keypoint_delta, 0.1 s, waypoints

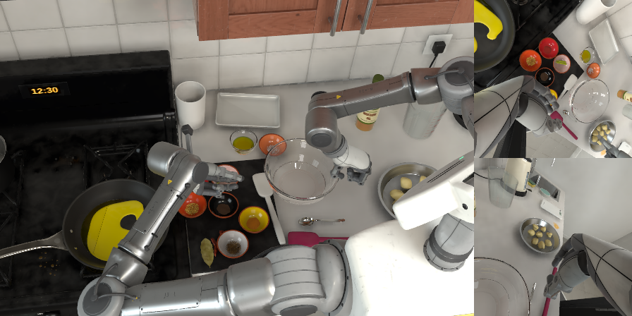R 337 1258 912, -3 100 -1, 100 3 -8, 9, tips 17 33 122, 18 69 124, 6 47 80, -10 44 72. L 33 1203 859, 94 32 10, 34 -91 -25, 21, tips 15 -32 134, 25 -69 135, 7 -70 135, -11 -44 71. Camera 1433, 2 79 61, 100 -3 0

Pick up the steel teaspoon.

R514512494490498503479500492t500500500i501499500m501500500r500500500 L528521502498473531509469521t500501499i500500500m501500500r500500500
